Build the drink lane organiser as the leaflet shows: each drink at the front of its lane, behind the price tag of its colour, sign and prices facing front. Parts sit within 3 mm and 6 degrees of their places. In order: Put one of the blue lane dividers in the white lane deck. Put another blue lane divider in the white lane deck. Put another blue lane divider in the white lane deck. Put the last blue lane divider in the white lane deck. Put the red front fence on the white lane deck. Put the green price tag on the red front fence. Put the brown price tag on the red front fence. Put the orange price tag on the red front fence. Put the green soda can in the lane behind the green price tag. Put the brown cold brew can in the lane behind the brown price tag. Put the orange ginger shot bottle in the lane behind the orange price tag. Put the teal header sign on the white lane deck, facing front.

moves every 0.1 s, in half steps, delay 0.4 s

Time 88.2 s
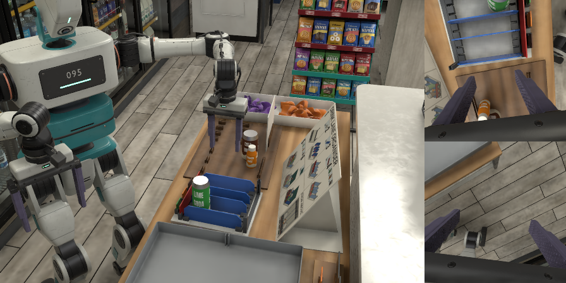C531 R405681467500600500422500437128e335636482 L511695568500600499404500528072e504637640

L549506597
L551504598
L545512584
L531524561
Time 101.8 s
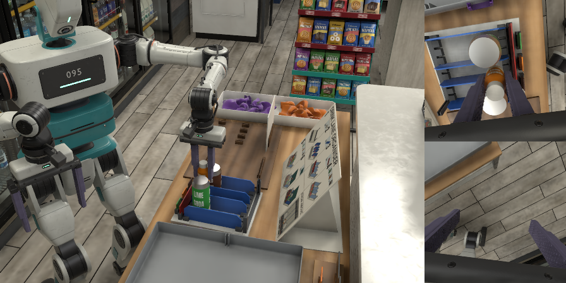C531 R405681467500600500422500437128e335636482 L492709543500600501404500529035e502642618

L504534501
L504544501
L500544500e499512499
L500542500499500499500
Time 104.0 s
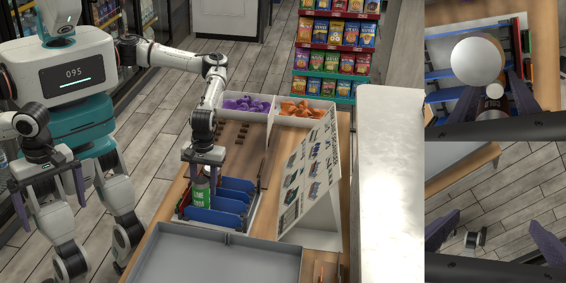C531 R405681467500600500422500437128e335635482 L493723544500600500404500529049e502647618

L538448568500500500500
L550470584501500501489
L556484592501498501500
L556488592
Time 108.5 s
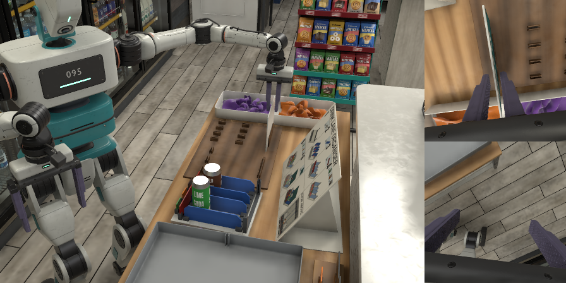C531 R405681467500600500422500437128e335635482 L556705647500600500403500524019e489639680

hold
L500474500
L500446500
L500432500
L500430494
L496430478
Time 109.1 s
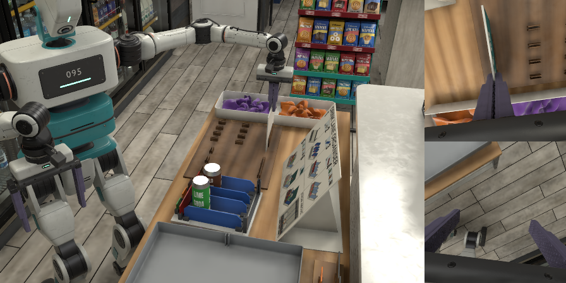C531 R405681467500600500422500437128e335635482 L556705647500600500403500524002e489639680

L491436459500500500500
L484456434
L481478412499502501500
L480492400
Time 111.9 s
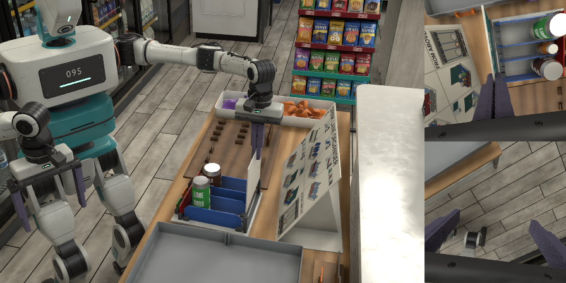C531 R405681467500600500422500437128e335635482 L532686538499600496404500528002e498635605

L500510500
L500510500
L500512500
L501512501
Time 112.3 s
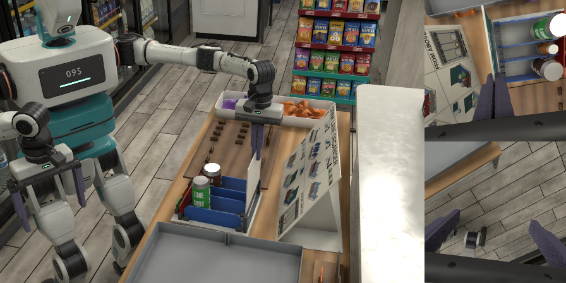C531 R405681467500600500422500437128e335635482 L532687538499600496404500529002e498635605

L502508504
L500506503
L499506499501502499500
L498508496504502498500
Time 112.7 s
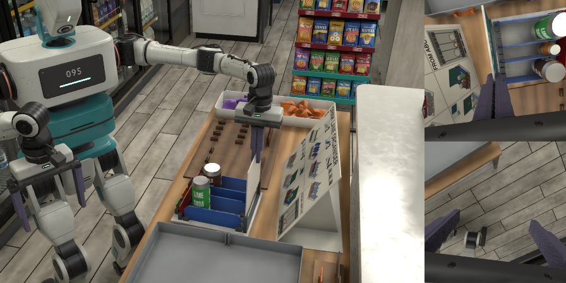C531 R405681467500600500422500437128e335635482 L532689538499600496404500529002e498637606

L500508494507500498500
L498508496
L500508497
L500510500
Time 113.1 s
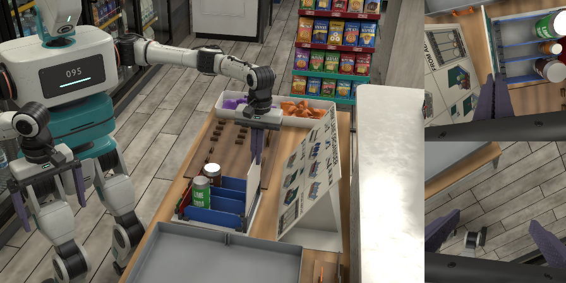C531 R405681467500600500422500437128e335635482 L532691538499600497404500529002e499638606

L499510499
L499510499
L500510500
L500512500
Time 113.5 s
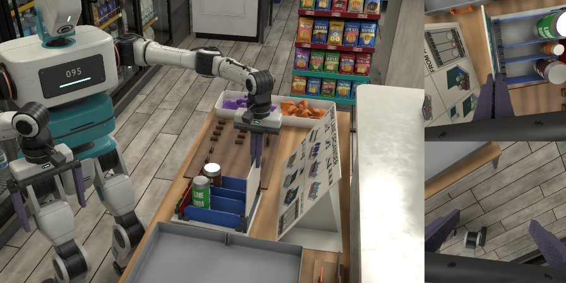C531 R405681467500600500422500437128e335635482 L532693537500600499404500529002e497638603

L500512500
L500510500
L500510500
L500510500
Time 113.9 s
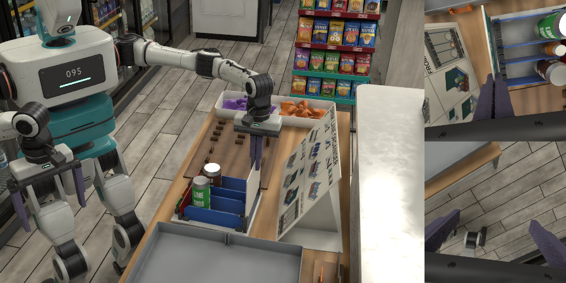C531 R405681467500600500422500437128e335635482 L532695537500600499404500529002e497639604

L500510500
L500510500
L500510500
L500510500
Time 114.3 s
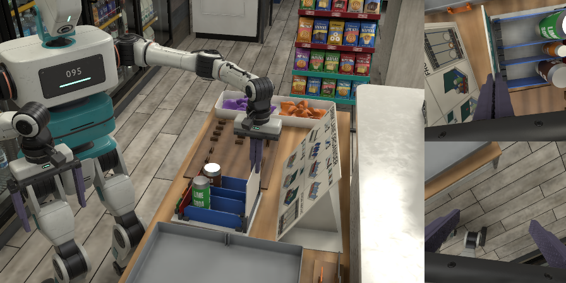C531 R405681467500600500422500437128e335635482 L532698537500600499404500529002e498640604

L500510500
L500510500
L500510500
L500512500
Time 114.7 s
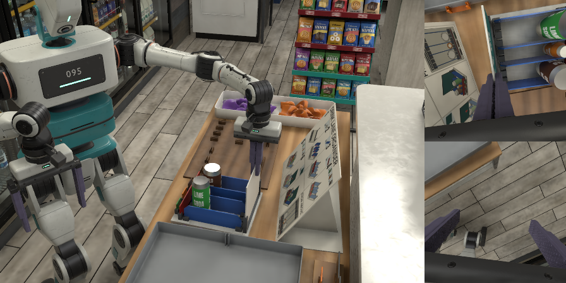C531 R405681467500600500422500437128e335635482 L532700537500600499404500529002e498642604

L500512500
L500508500
hold
hold
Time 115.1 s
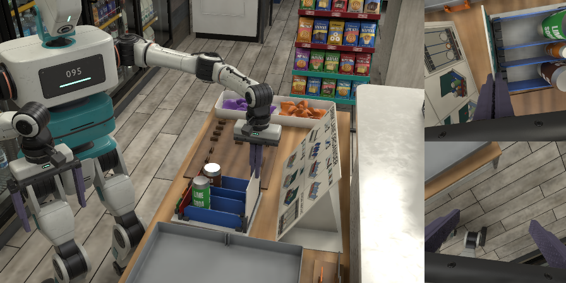C531 R405681467500600500422500437128e335635482 L532702537500600499404500529002e498643604

L500500500500500500500
hold
hold
hold
L500500500500500500514
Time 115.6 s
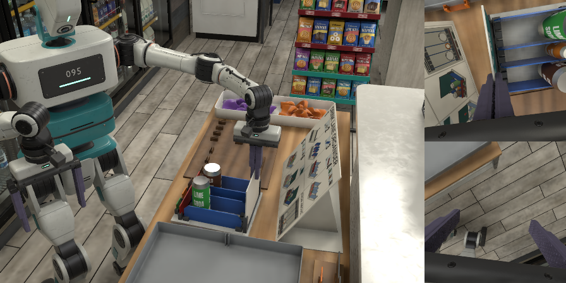C531 R405681467500600500422500437128e335635482 L532703537500600500404500529002e497643604

L500500500500500500511
hold
hold
L500492500
L500468500
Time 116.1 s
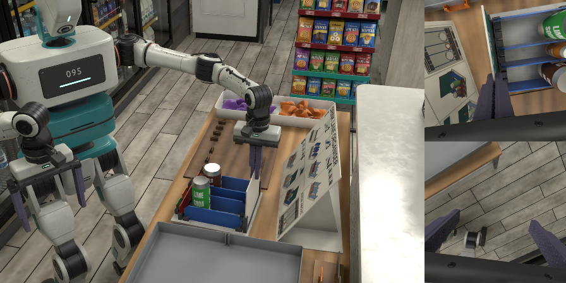C531 R405681467500600500422500437128e335635482 L532703537500600500404500529002e497643604

L499442501500500500506
L493424502
L478422507500500500540
L448438515500500500540
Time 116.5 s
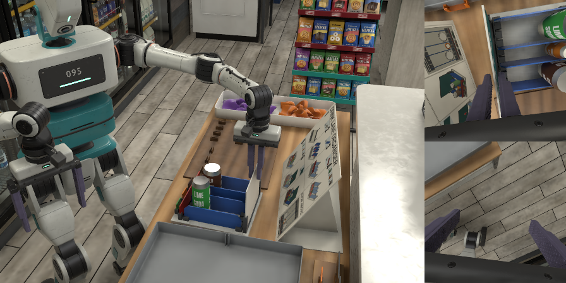C531 R405681467500600500422500437128e335635482 L532702537500600500404500529013e497643604

L422460523501500501540
L406482528501500501540e516492553
L402496530501500501540e515484552
L413502526500500503540e510492536
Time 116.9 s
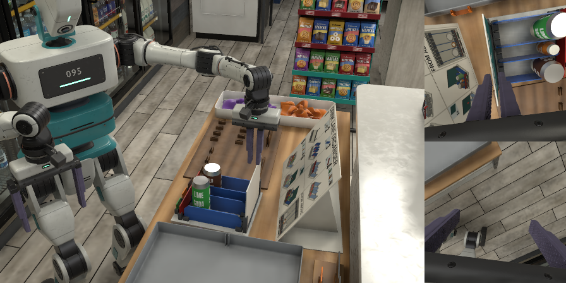C531 R405681467500600500422500437128e335635482 L530690537500600499404500529013e498637604

L436502520500500503534e505500521
L466504510e502502510
hold
hold
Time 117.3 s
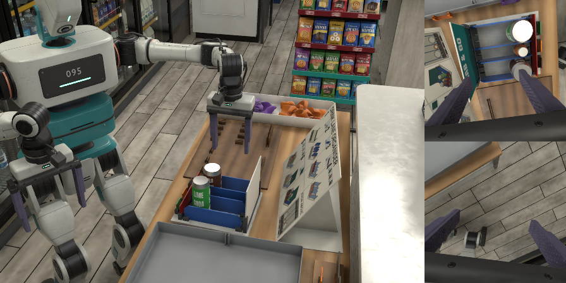C531 R405681467500600500422500437128e335635482 L510682544501600500404501529095e502635616

hold
hold
hold
hold
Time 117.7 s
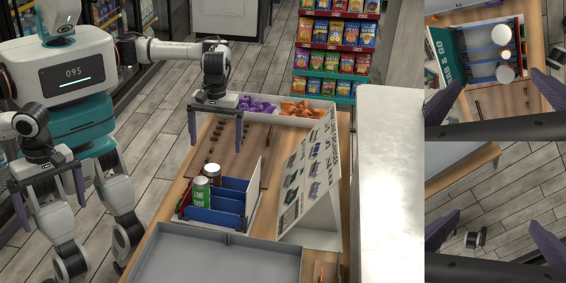C531 R405681467500600500422500437128e335635482 L502682546501600499404501529128e502635619

hold
hold
hold
hold
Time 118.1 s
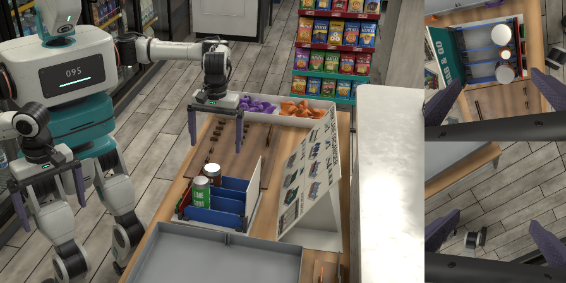C531 R405681467500600500422500437128e335635482 L502682546500600500404500529128e502635619

hold
hold
hold
hold
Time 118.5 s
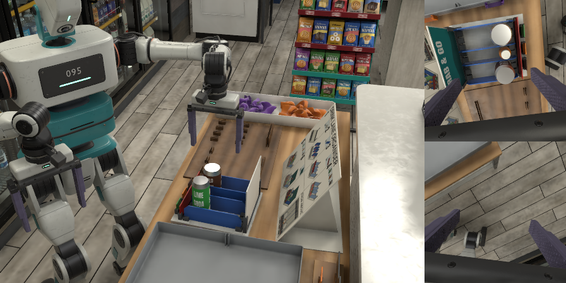C531 R405681467500600500422500437128e335635482 L502682546500600500404500529128e502635619

done
